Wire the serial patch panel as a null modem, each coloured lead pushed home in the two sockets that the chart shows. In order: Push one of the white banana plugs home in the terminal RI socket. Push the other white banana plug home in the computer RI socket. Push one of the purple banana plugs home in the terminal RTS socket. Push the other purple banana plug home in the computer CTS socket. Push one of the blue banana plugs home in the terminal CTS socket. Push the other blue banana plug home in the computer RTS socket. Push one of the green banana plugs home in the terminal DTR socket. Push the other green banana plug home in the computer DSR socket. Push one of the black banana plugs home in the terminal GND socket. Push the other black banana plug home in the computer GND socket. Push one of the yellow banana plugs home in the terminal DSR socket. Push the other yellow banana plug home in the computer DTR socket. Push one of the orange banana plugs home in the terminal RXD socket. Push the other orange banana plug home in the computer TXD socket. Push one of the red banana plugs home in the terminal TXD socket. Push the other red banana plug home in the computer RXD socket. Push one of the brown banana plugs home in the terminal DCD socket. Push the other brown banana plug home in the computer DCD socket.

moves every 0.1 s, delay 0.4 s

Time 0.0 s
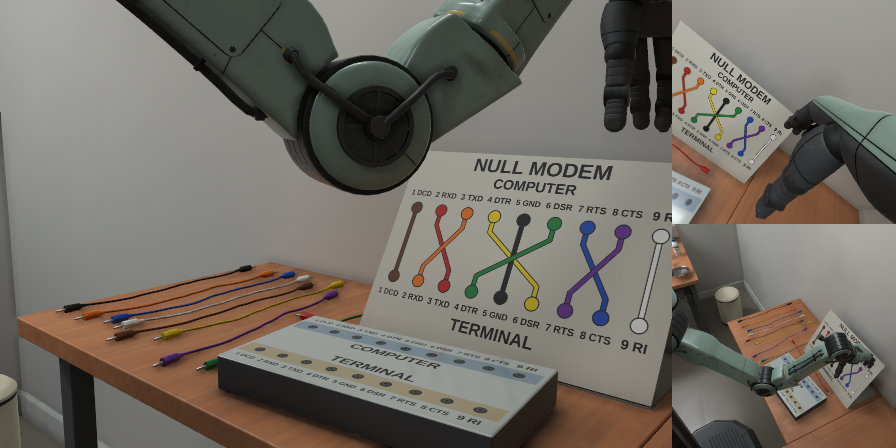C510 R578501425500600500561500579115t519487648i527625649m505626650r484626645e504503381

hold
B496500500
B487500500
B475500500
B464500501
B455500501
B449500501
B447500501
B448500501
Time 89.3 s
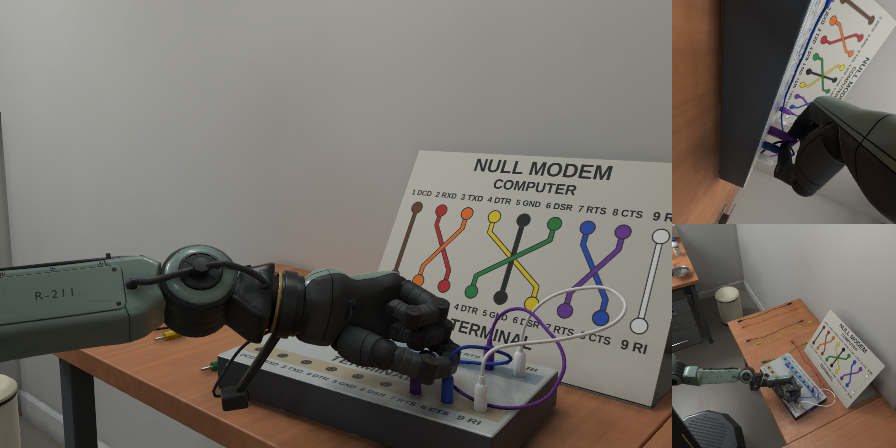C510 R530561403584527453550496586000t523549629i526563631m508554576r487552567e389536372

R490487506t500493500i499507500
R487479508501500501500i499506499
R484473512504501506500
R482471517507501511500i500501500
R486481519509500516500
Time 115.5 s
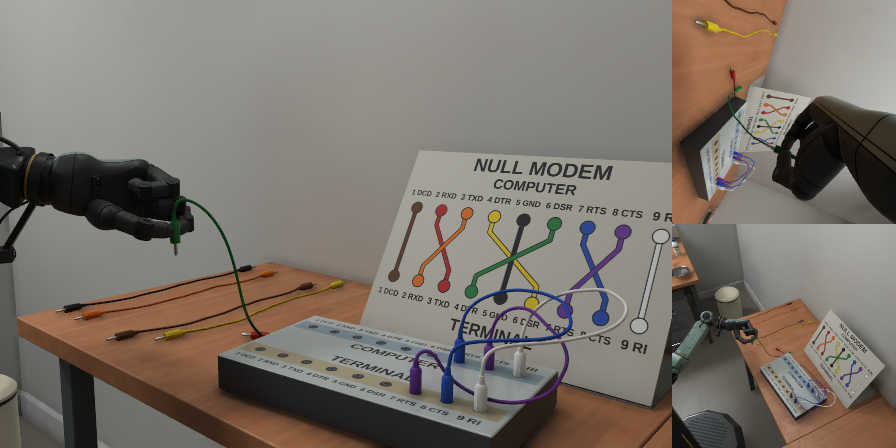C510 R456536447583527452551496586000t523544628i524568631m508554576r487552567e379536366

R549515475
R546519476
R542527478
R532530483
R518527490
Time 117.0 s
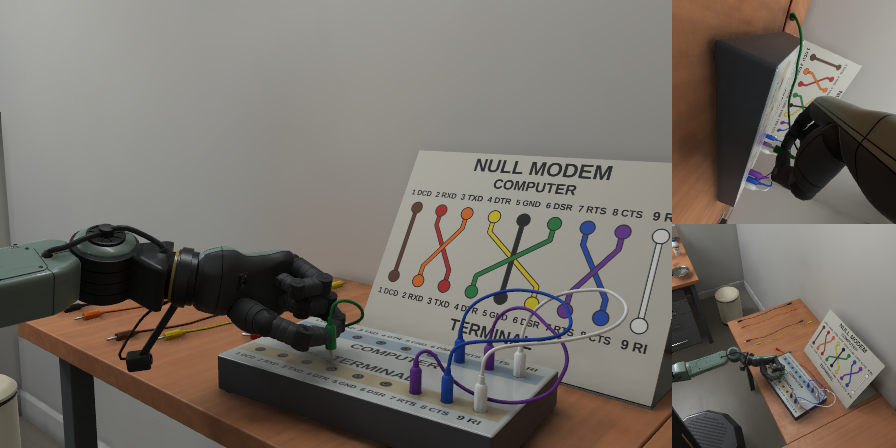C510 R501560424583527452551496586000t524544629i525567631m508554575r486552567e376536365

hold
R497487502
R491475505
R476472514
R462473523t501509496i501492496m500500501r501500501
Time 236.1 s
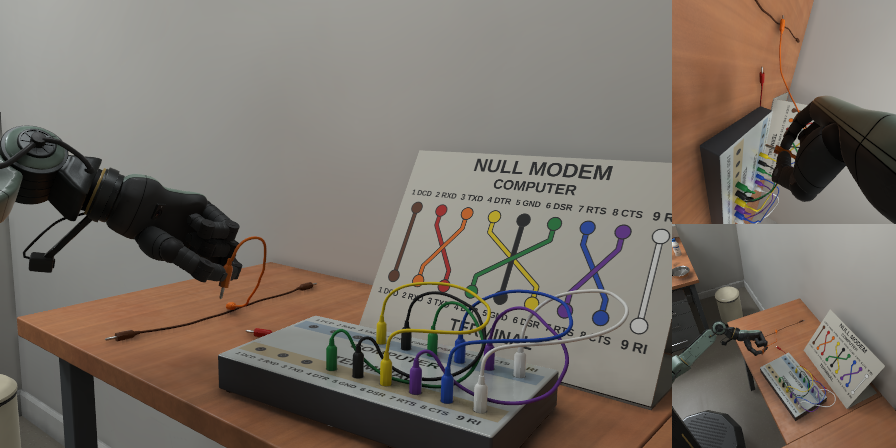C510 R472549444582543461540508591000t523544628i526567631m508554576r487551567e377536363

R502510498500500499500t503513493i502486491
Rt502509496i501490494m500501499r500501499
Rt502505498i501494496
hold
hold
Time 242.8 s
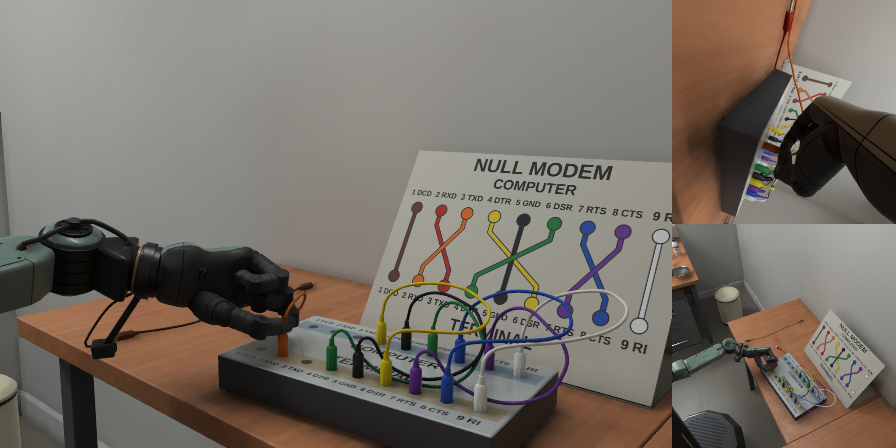C510 R488561434583529452551496586000t522549629i525563631m508554576r487551568e377536365

R497498501t500497501i499504501r500499506
R493494503t500496500i499504500r500500503
R490487506t500493500i499507500
R488480509501500501500r500500501
R485476516504501505500
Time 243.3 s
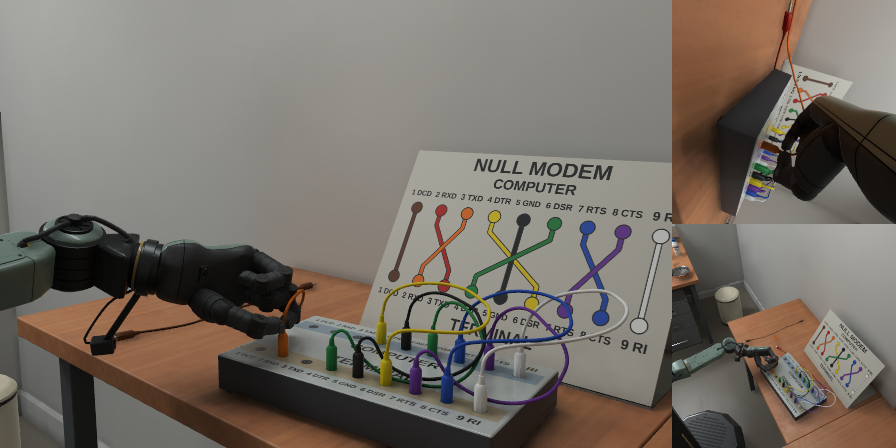C510 R488561434582530452551497586000t522544629i525569630m508553585r487548576e377536364

R483476524509503510500
R487486528512504514500
R492498528515505517500
R495504527516505518500
R496505526516505517500
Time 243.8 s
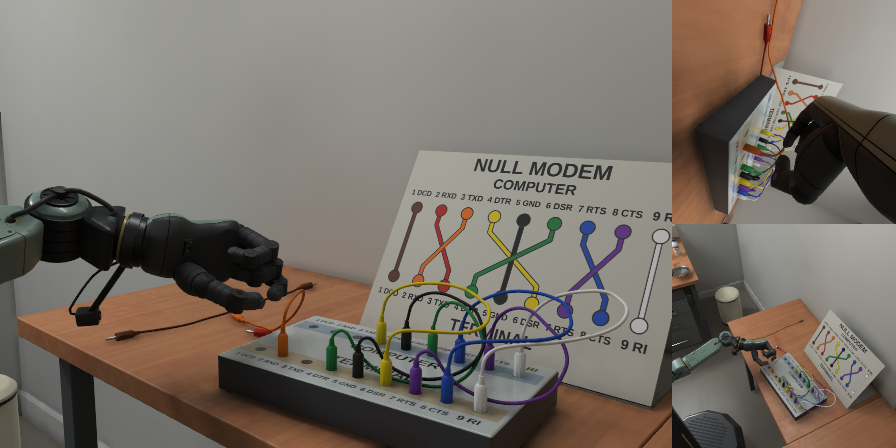C510 R483554437582532452551496586006t522538629i524574630m508552589r487548580e377536365

R496505526516504517500
R496505526516504518500
R496505526516504518500
R496506526516504518500
R497506525516505517500
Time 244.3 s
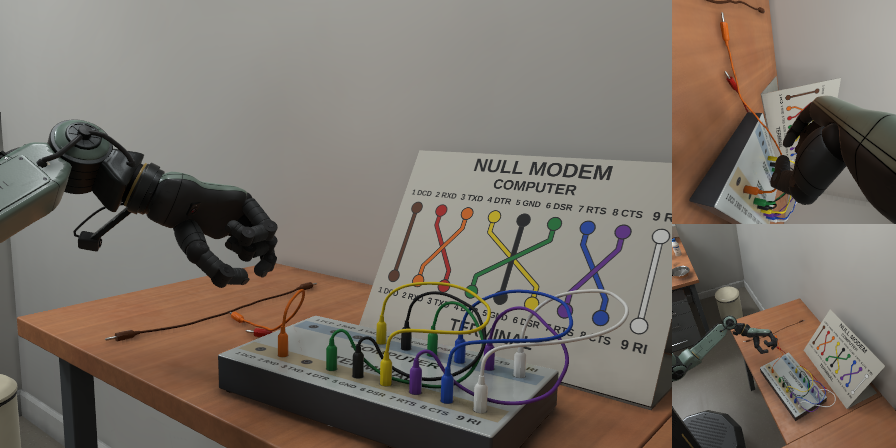C510 R476552454562568460561490578007t522538629i524575630m508552589r487548580e385536378

R497506525516505517500
R496507525516504518500
R496507524516504518500
R497508525516505517500
R496512525516505517500
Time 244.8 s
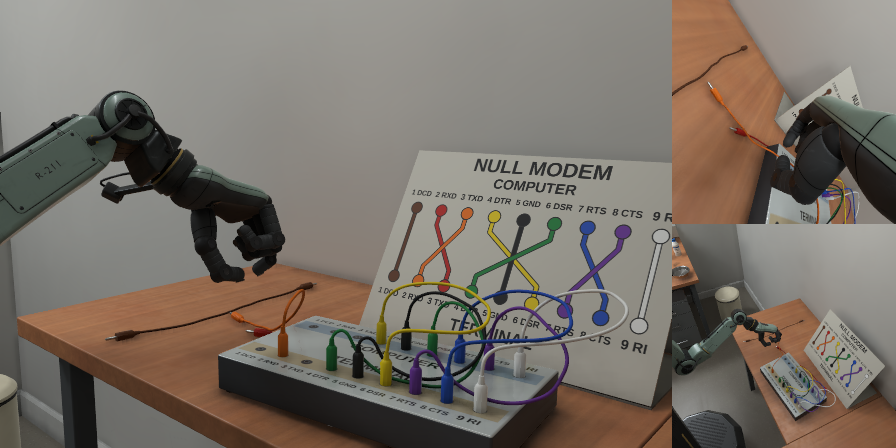C510 R473556470532593481571490569007t522538629i524575630m508552589r487548580e392534388

R496518525516504516500
R496523524514503514500
R497522519511503511500
R498518513508502507500
R498510506504501503500
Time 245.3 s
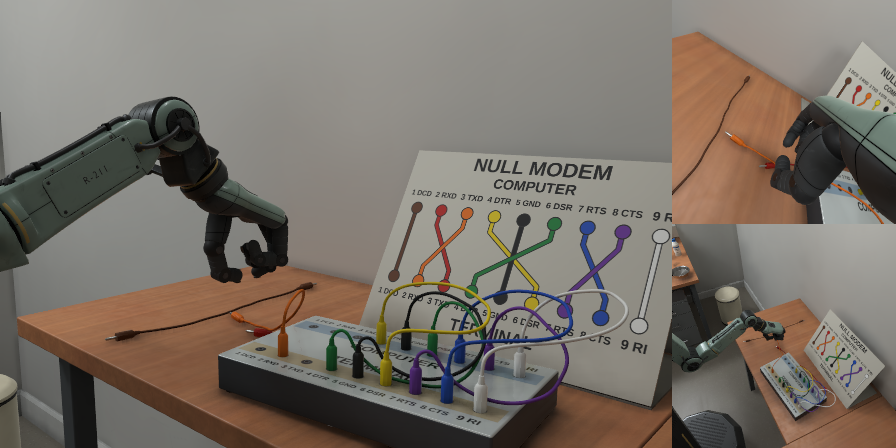C510 R469562485498600509580496560007t522538629i524575630m508552589r487548580e398531393

R499503501
hold
hold
R497508507499501499500
R493516513498501498500
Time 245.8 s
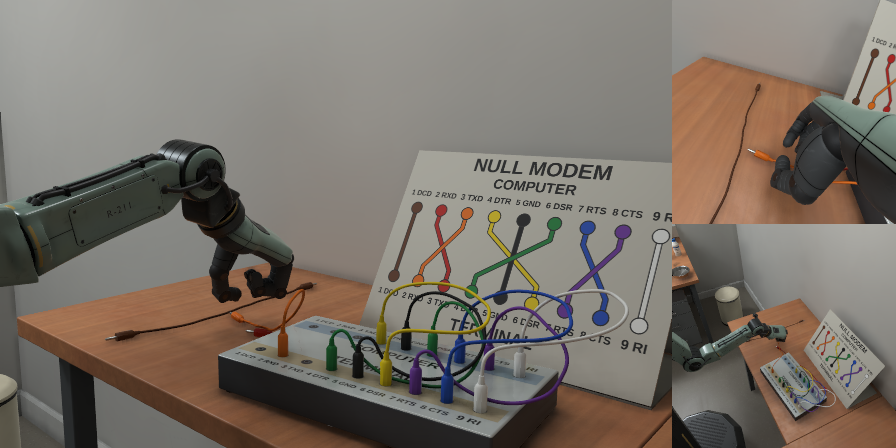C510 R467571495481594527583501556007t522538629i524575630m508552589r487548580e400531394

R492520515498501498500
R493520513498502498500
R495517508
R498512503
R500506500
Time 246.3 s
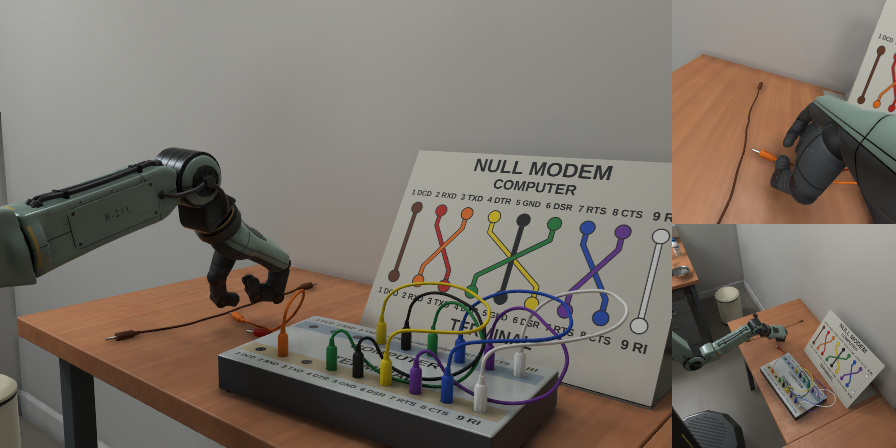C510 R466574497482595526583500555007t522538629i524575630m508552589r487548580e400530395

hold
hold
Rt500502500i500498500
Rt500506500i501495500
hold
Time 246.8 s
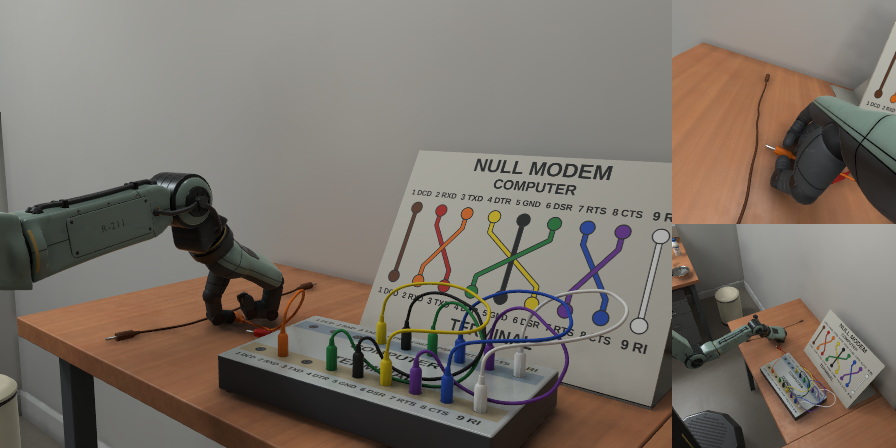C510 R463582502485596525584500554006t522538628i524575630m508552589r487548580e400530397

R500502500t500503501i501495500
Rt500498501i500498500
Rt500503498i501495497m500500499r500500498
Rt501509495i502489494m500500496r500500496
Rt502515492i503485491
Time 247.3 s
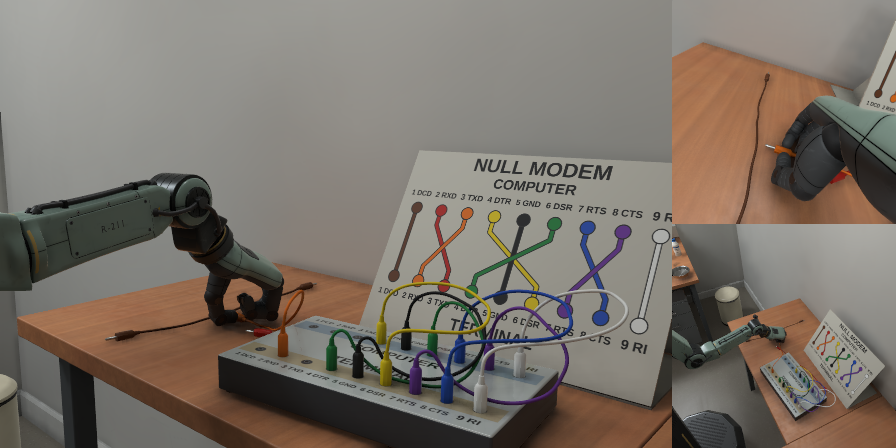C510 R463582502485596525584500554000t523543628i524571631m508552589r487548580e400530397

Ri502487493m500500496r500500496
Rt502516492i502486493m500500496r500500497
Rm500500496r500500497
Rm500500496r500500497
Rm500500496r500501497
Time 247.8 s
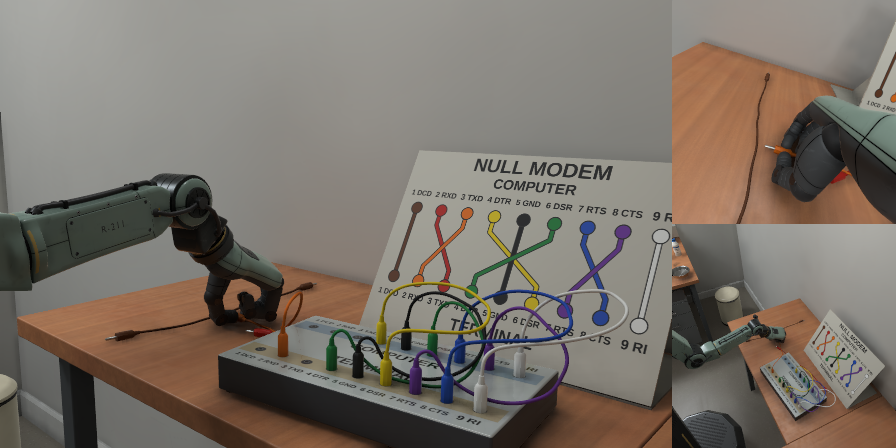C510 R463583502485596525584500554000t523543627i526567629m508552585r487548576e400530397

R500499499
R501488498498498497500m500500497r500501497
R502476497496496492500t502514493i503488493m500501497r500501497
R506469490493493486500t501510495i502491495r500501497
R510468481491491482500t500507497i500493497m500501498r500501498
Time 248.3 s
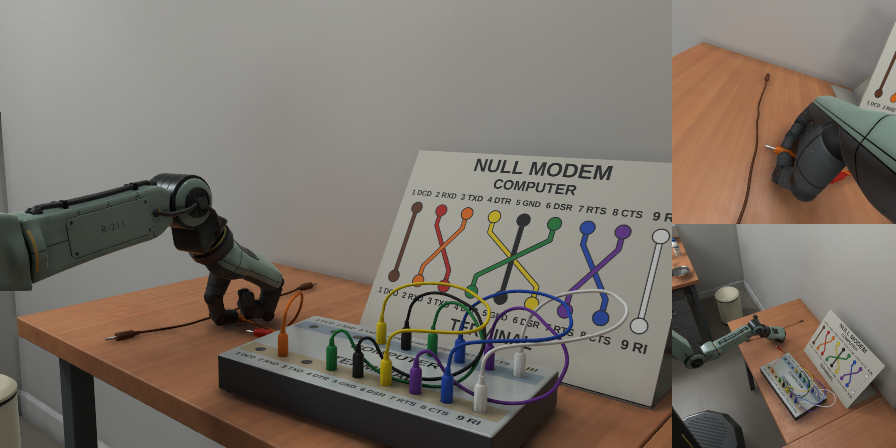C510 R463582502485596525584500554000t523543627i525567630m508552579r487549571e400530397

R512470477490490481500t500509496i498492496m500501499r500502499
R514473475489490480500t501510495i500490495
R514474475488490479500t502512494i502488493
R514474475488490479500t503514492i503487492
R514475474489490480500t503516491i503486491
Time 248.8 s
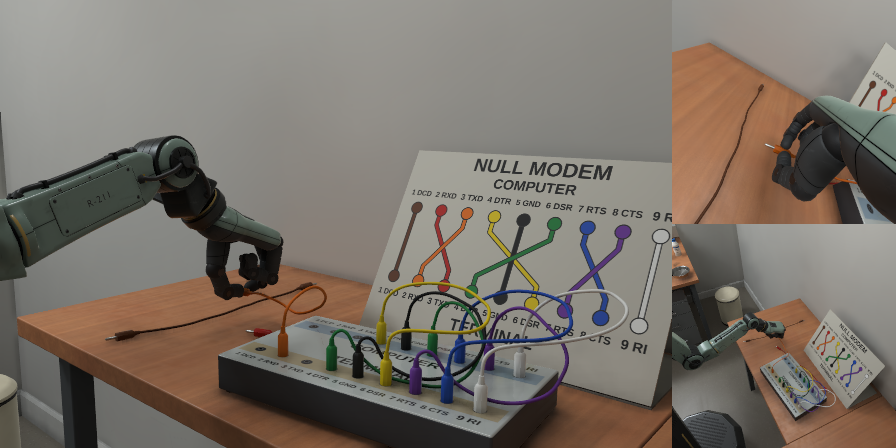C510 R468569495505599513576488564000t523544628i525567630m508553576r487551567e398531395

R515475473489489480500
R515475473489490479500t502517491i501484491
R514475474489490479500
R514476474489490479500
R515477473489490479500
